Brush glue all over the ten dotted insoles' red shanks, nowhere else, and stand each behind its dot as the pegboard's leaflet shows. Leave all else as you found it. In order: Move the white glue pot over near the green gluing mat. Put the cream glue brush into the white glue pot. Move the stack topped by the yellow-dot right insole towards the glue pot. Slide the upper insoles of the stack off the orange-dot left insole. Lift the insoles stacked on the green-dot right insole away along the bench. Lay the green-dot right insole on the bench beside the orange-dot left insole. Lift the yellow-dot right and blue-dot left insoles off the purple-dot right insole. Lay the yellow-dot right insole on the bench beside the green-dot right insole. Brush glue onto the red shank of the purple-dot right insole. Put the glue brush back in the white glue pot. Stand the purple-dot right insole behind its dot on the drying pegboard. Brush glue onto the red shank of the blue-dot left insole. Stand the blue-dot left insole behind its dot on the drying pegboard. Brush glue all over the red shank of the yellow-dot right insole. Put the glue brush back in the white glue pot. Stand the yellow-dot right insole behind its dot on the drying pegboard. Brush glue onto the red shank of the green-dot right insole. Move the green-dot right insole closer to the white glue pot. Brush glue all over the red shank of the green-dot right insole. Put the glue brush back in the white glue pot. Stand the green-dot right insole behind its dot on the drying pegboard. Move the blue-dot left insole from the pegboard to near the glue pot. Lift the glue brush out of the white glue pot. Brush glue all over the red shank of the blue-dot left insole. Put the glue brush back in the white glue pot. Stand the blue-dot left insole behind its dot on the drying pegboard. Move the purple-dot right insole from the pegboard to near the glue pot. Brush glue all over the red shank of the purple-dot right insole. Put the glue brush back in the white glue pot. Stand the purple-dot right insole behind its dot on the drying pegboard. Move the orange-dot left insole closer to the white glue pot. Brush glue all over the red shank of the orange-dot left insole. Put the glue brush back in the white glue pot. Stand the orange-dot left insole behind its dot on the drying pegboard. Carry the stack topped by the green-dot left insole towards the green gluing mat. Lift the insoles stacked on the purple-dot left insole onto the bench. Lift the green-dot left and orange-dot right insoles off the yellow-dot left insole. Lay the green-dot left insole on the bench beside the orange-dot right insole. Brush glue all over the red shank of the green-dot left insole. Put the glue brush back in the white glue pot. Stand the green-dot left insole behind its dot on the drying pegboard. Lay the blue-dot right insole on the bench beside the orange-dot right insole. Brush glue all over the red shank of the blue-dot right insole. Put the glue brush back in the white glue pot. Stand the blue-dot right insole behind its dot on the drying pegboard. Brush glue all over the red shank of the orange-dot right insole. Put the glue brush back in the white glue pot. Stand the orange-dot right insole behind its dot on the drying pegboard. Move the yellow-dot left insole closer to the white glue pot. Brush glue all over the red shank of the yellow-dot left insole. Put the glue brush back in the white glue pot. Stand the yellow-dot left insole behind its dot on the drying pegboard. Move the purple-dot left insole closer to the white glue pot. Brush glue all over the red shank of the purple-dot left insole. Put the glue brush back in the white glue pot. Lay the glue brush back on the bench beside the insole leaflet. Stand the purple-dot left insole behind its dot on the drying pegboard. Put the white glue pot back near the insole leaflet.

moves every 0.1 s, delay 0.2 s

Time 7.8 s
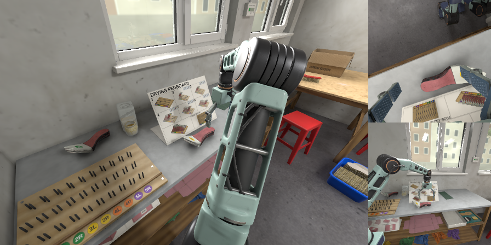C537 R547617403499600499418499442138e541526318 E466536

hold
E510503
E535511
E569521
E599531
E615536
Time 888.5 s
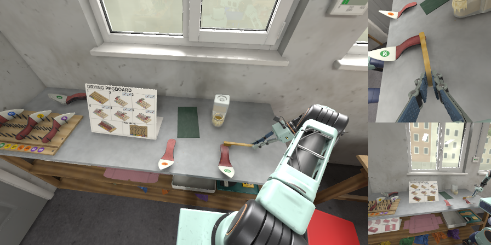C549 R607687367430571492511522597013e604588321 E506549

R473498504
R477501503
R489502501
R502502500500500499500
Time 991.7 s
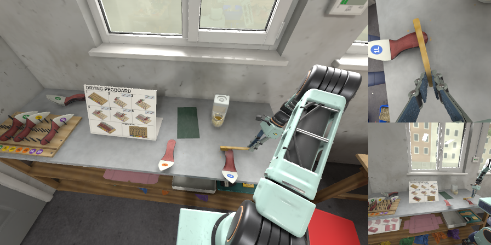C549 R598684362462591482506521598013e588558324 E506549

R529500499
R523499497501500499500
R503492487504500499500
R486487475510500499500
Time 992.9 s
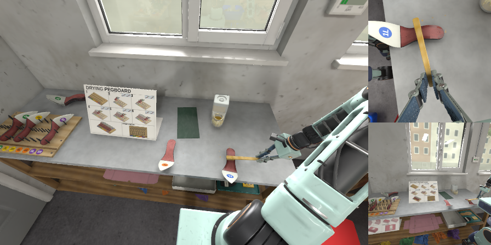C549 R603681343465593512506489599013e598540300 E506549

R500497501
R499490501
R497481504500500499500
R492474517499499496500
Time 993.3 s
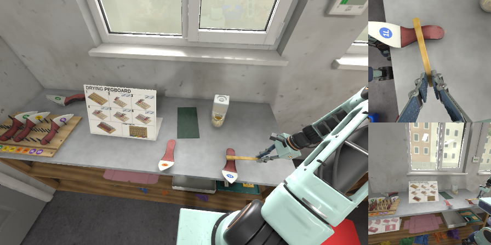C549 R603680343465593512506490599013e598539300 E506549

R487471530498498494500
R484471537498498493500
R483471539498499493500
R483471538498499493500
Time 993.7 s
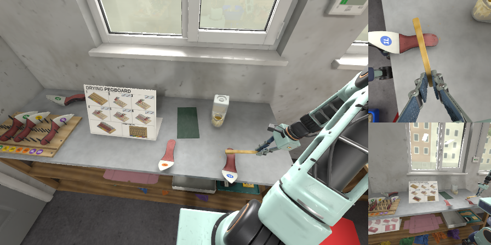C549 R599670350470595510504491599013e589532302 E506549

R483470539499498492500
R483471538499498492500
R484471538498499492500
R484472538498499492500
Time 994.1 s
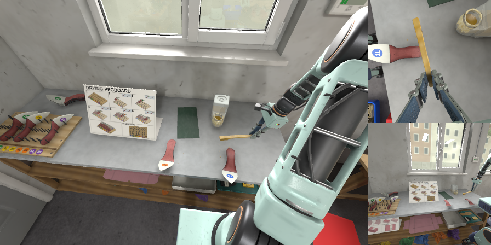C549 R592657367481598507501493600013e573527307 E506549

R483472539498499493500
R483472538498498493500
R484472538498498492500
R484471538499499492500
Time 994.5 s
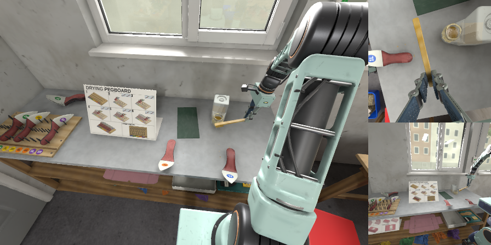C549 R584644384493600504499496600013e561527312 E506549

R485474534499499493500
R488481526499499495500
R493489516499499497500
R498495507
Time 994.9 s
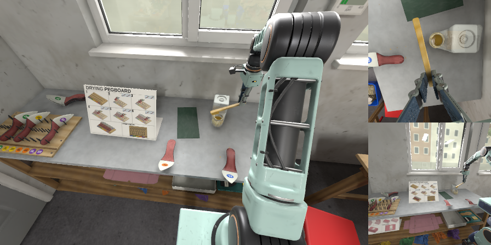C549 R578633398503600501496499600013e552532319 E506549

hold
R500500500501500500500
hold
hold
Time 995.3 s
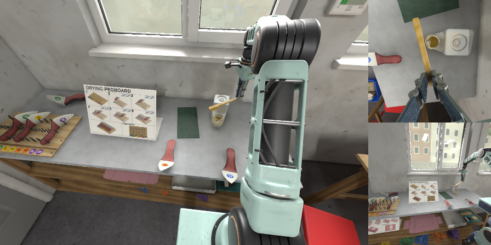C549 R575629404507600500495500600013e550535322 E506549

R499500502500500495500
R497500504500500490500
R494499506500500485500
R494499507501500482500
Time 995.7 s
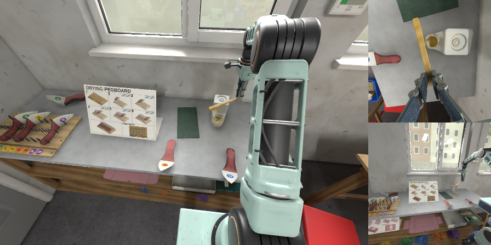C549 R575629404510600501495500600013e549534321 E506549

R493499507501500481500
R493499507501500481500
R493499507501500481500
R493499507501500481500
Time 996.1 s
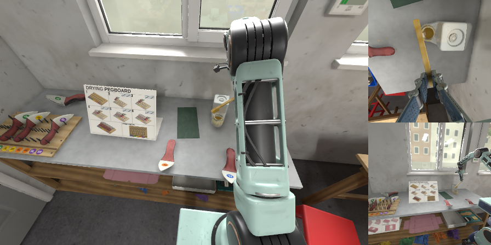C549 R572629407534594502495500600013e536536323 E506549

R493499507500500481500
R493499507500500481500
R494501507501500481500
R493504506501500483500
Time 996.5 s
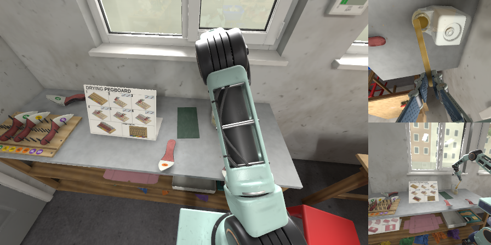C549 R569628410559581503495500600013e522542325 E506549

R494513504500500490500
R496522501
R499526500500500501500
R499525500500500504500
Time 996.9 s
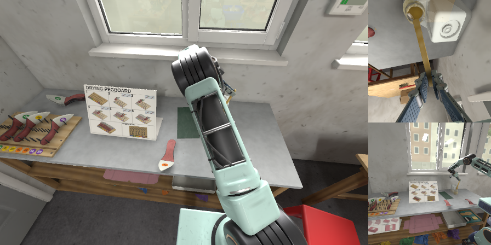C549 R567631413576565504495500600013e512553328 E506549

R501523500500500506500
R503523499500500507500
R505520500500499508500
R506516501500499508500
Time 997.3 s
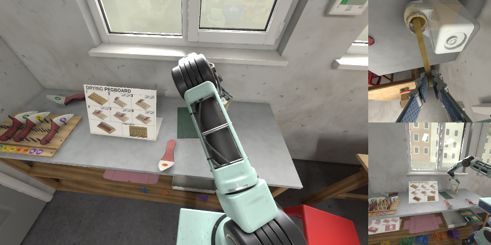C549 R566642412573568504495500600013e512557330 E506549

R507512500500500508500
R509511500500500509500
R510510500500500509500
R510509500499500508500
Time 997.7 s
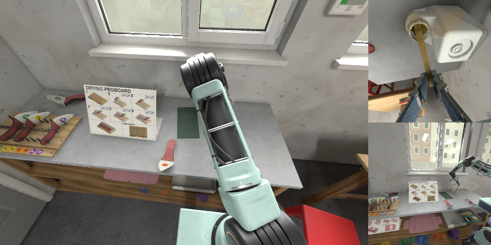C549 R569649412565576504495500600013e517556332 E506549

R508508501500500507500
R507506501500500506500
R504503500500500504500
R501501500500500501515
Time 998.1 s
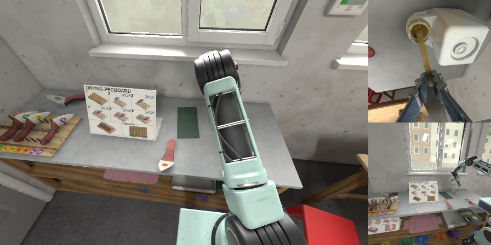C549 R573653413555583503495500600013e525554333 E506549

R499500500500500500500
hold
hold
hold
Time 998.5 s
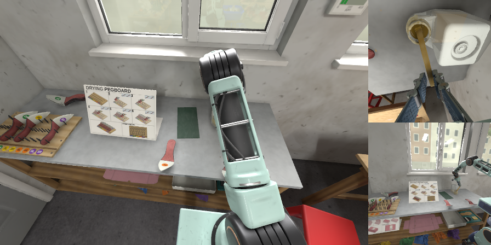C549 R574654413552585503495500600023e527554333 E506549

hold
hold
hold
R500499500
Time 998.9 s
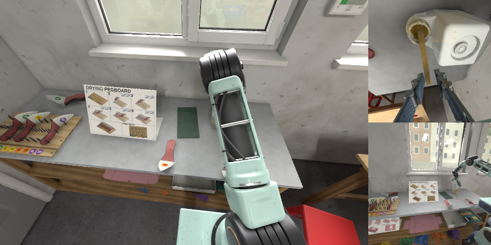C549 R574654413552585503495500600028e527554333 E506549

R496493499
R493486499500500501518
R495478500500500508500
R501476501499500517500
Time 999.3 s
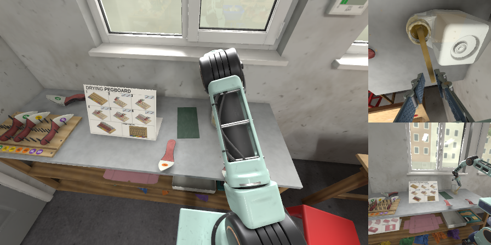C549 R573653413552585503495500600028e527553333 E506549

R512482501498500525500
R518492501498500529500
R520501502499500531500
R519506502499500530500
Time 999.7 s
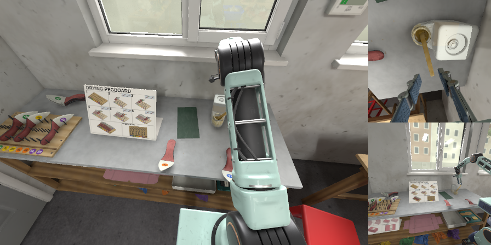C549 R573644413532595502495500600046e539546331 E506549

R515507501499500523500
R510506501500500515500
R504504501500500508500
hold
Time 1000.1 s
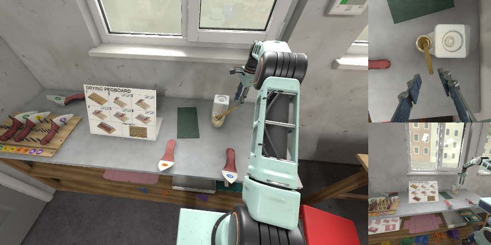C549 R580645414492600499495501600046e563554332 E506549

hold
hold
hold
hold
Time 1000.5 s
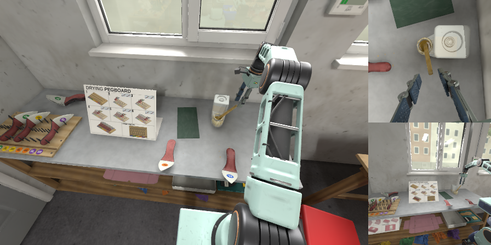C549 R582646414484599499495501600046e567558333 E506549

hold
hold
hold
hold
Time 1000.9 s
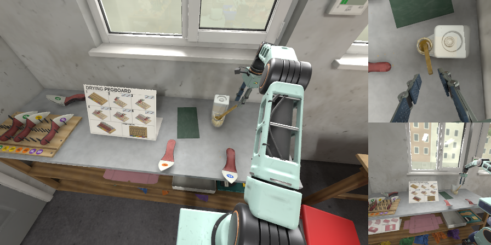C549 R582646414485599499495501600046e567558333 E506549

hold
hold
hold
R497502501501497500490
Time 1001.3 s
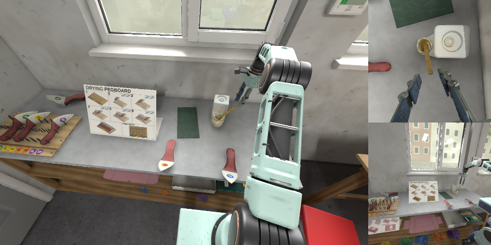C549 R582646414485599499495501600046e567558333 E506549

R494505502502494500500
R494511502502494500500
R496516502501496500500
R496518501
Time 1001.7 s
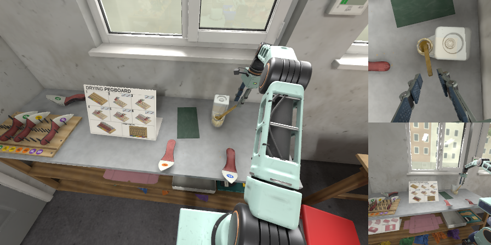C549 R581647415485599499490499600036e567557333 E506549

R497517501
R497515500
R498513500
R499507500
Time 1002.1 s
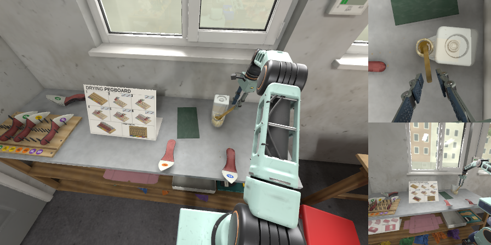C549 R579655415485599500487498599036e567560334 E506549

hold
hold
R500499500501500500474
hold
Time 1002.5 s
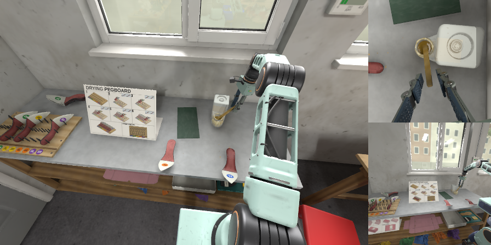C549 R578658415485599500487498599036e566561335 E506549

R500500500500500500500
hold
hold
R500500500
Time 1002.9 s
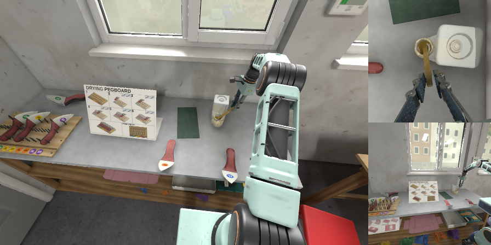C549 R578658415485599500487498599016e566561335 E506549

hold
R500500500500500500496
hold
hold
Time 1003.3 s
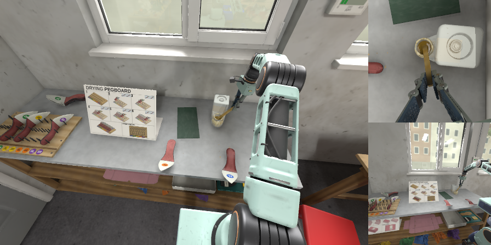C549 R578658415485599500487498599013e566561335 E506549

hold
hold
R496496500500501496500
R493491499500501492500
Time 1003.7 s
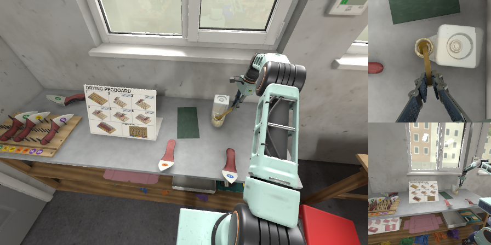C549 R578658415485599500487498599013e566561335 E506549

R490487499500501490500
R490486499500501490500
R489486499500501489500
R489486498500501489500
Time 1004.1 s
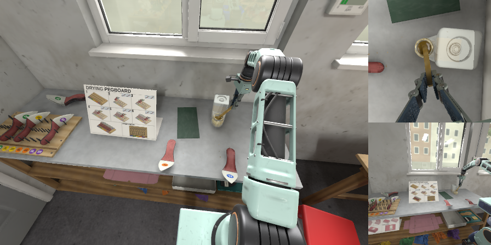C549 R576655415494600501488499599013e560555334 E506549

R490484499500501489500
R492481499500501490500
R493478499500501491500
R495476499500500492500
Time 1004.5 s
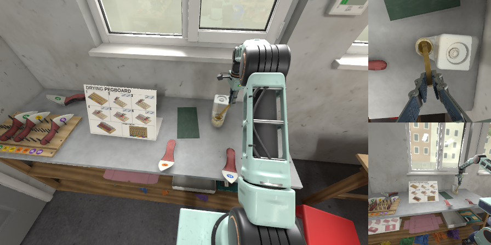C549 R571648414511599502489500599013e549548332 E506549

R497480500500500494500e491492495
R498487500500500496500e496495497
R499493500500500498500
R498497500500500499500
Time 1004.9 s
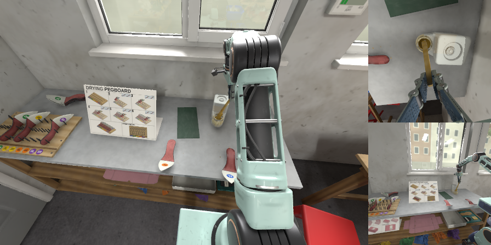C549 R569639414523597502490500599013e542544329 E506549

R499498500500500499500
R499498500
R499498500
R499498500500500499500
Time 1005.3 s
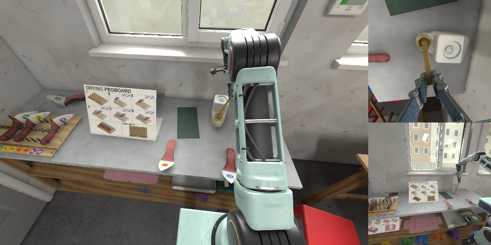C549 R569637414525597502490501599013e541543328 E506549

R499498500
R499497500
hold
R499498500500500499500
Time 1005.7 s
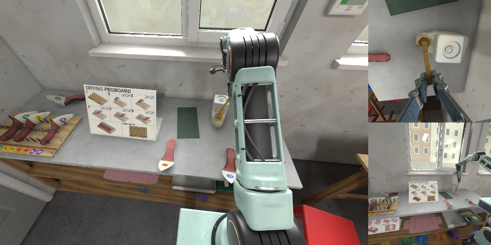C549 R568636414526597502490501599013e540543328 E506549

R499498500
R499498500
R499498500
R499498500500500499500
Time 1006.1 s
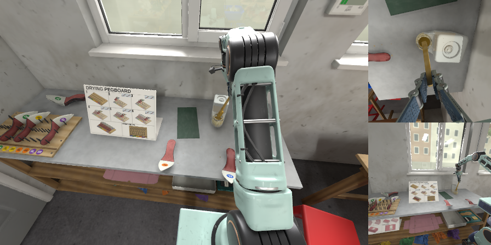C549 R568635414527596502490501599013e540543328 E506549

R499498500
R499498500
R499498500
R499498500500500499500
